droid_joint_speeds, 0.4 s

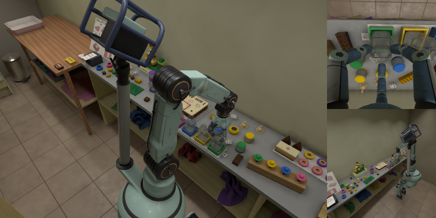R joints 7 -5 126 2 50 -72, 317 -36 119, -1 0 -100, 44 90 0, 42, tips 0 -30 146, 24 13 146, -25 15 146. Torso joints 215. Base. Camera -363 -451 1001, 46 58 -67, 76 -65 -5

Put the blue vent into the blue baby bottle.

[0.29, 0.01, -0.24, 0.05, 0.24, -0.31, 0.66, 0.000, 0.000, 0.000, 0.006, 0.004, 0.000, 0.000, -0.001, 0.000, 0.000, 0.000, 0.000, 0.000]
